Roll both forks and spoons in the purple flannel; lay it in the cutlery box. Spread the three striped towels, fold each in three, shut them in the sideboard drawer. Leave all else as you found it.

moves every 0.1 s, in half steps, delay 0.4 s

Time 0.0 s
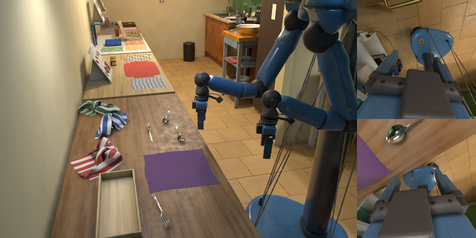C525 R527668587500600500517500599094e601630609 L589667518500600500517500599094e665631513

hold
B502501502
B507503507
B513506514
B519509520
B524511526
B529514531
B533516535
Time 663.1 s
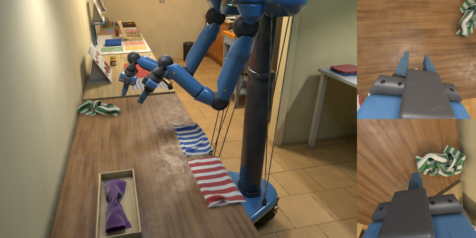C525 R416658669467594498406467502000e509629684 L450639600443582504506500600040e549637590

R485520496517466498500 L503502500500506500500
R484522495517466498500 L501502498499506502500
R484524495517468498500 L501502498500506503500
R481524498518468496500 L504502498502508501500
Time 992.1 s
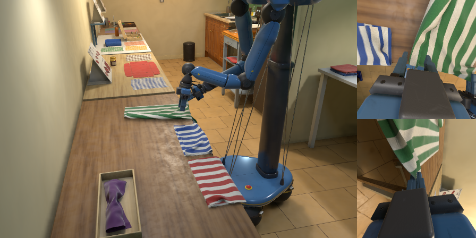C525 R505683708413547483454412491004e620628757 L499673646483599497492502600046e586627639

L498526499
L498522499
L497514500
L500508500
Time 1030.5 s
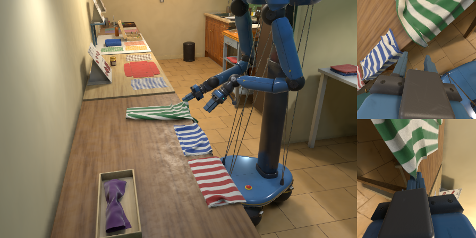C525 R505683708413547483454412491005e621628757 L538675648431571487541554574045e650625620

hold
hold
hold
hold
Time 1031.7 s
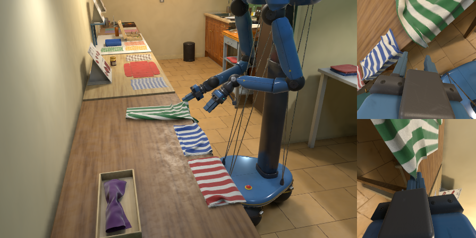C525 R505683708413547483454412491005e621628757 L538675648431571487541554574045e650625620

hold
hold
hold
hold
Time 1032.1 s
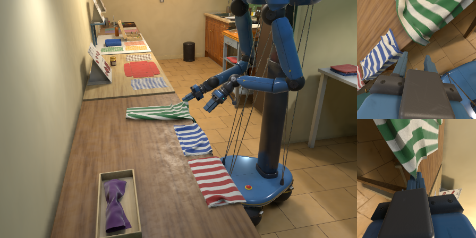C525 R505683708413547483454412491005e621628757 L538675648431571487541554574045e650625620

hold
hold
hold
L500500500499500502495
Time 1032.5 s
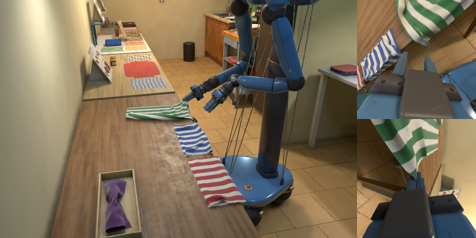C525 R505683708413547483454412491005e621628757 L538675648431571487541554574045e650625620

L502504501500498503500
L502508504505496506500
L501514506509494512500
L500520507511490518500
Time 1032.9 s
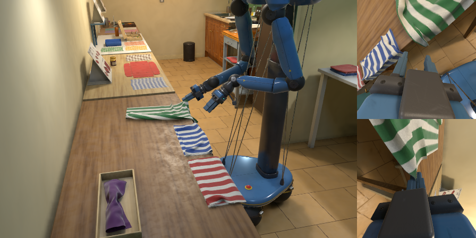C525 R505683708413547483454412491005e621628757 L538675648431571487541554574045e650625620

L500526507513486522500
L500528510515486524500
L499526512516486525500
L497524510518486526500
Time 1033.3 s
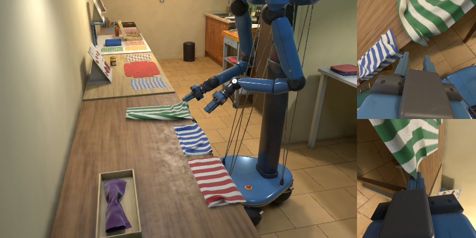C525 R505683708413547483454412491005e621628757 L538677648426566487534553578040e650624618

L496522509518484526500
L496522509518484526500
L494520511515484526500
L493518510514484525500
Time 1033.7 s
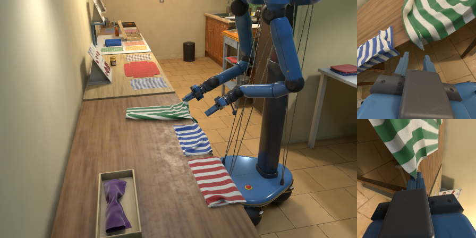C525 R505683708413547483454412491005e621628757 L538683651417553485515548586040e647624614

L488516506512482527500
L485514504512482527500
L484512505510484523500
L486508505508486519500
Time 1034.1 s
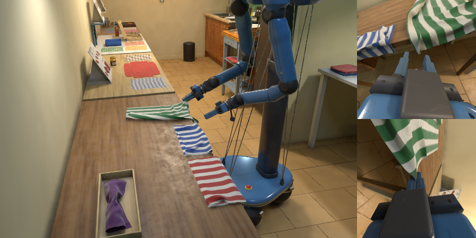C525 R505683708413547483454412491005e621628757 L537688653410538480496538592040e639627613

L490504503506492512500
L497502500502496504500
L500500500
hold
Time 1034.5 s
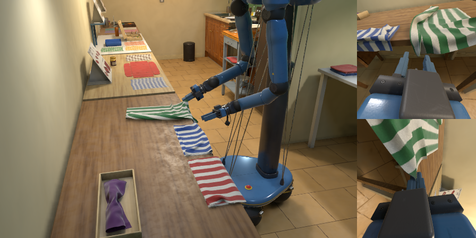C525 R505683708413547483454412491005e621628757 L534691654407522471477528593040e630630620

L500500500
hold
hold
hold
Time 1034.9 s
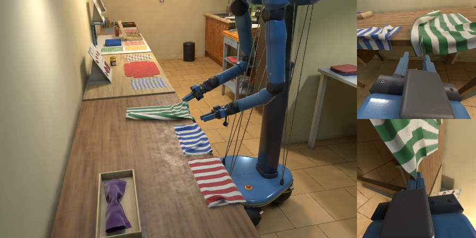C525 R505683708413547483454412491005e621628757 L533692654407519469474525593040e627631624

hold
hold
hold
hold
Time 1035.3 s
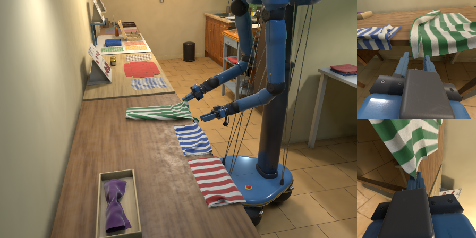C525 R505683708413547483454412491005e621628757 L533692654407519469474525593040e627631624

hold
hold
hold
hold
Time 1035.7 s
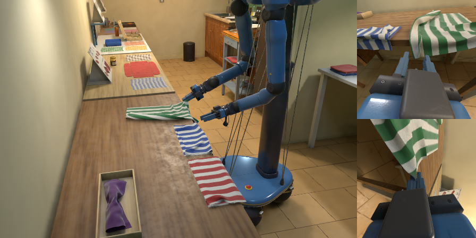C525 R505683708413547483454412491005e621628757 L533692654407519469474525593040e627631624

hold
hold
hold
hold
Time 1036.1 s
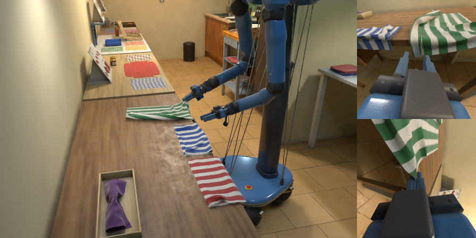C525 R505683708413547483454412491005e621628757 L533692654407519469474525593040e627631624

hold
hold
hold
hold
